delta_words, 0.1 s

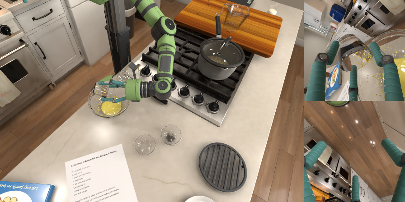R -465 318 642, 0 100 0, 83 0 -55, 102. L -158 540 413, -99 13 6, 12 49 86, 63. Camera 1589, 4 83 56, 100 -5 0

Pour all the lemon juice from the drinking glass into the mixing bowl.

R right 0 L left 5 up 2 away 1 tipright 9 close 20
